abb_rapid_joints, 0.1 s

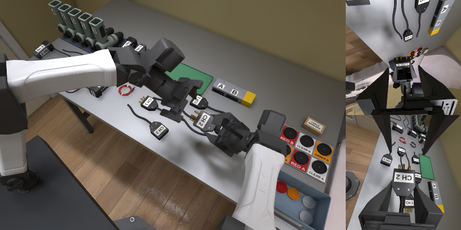R joints 15 53 57 45 44 99, 562 -13 952, 12 77 -63, 93 13 33, 54. L joints 22 28 74 38 65 -57, 538 60 995, 37 -61 -70, 92 15 35, 75. Camera 248 -155 1536, 38 36 -85, 68 -73 -1
T_ROB_R: MoveAbsJ [14.5,52.7,56.7,44.8,44.5,98.6], vmax, fine, tool0;
T_ROB_R: g_MoveTo 54.3;
T_ROB_L: MoveAbsJ [22.4,28.5,73.9,38.3,64.6,-57.1], vmax, fine, tool0;
T_ROB_L: g_MoveTo 74.8;

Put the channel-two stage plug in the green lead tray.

T_ROB_R: g_MoveTo 44.3;
T_ROB_L: MoveAbsJ [22.6,29.0,73.9,38.2,64.7,-56.9], vmax, fine, tool0;
